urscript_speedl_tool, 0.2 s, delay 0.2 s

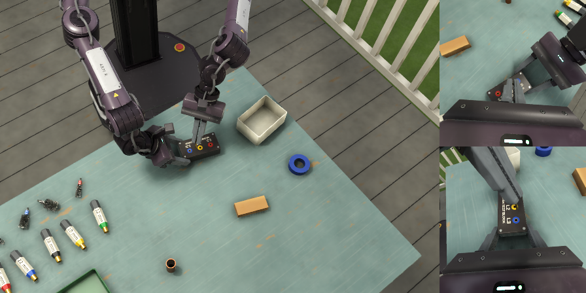R -20 1329 722, 64 73 24, 34 1 -94, 60. L 23 1266 732, -15 85 -51, -96 0 28, 3. Camera 2116, 6 87 49, 100 -7 0

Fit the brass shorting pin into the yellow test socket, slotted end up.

speedl(in_tool([0.000, 0.000, 0.000, 0.00, 0.00, 0.00]), a=5) # right
rq_move(139) # right
speedl(in_tool([-0.009, -0.002, 0.001, 0.00, 0.00, 0.00]), a=5) # left
rq_move(255) # left
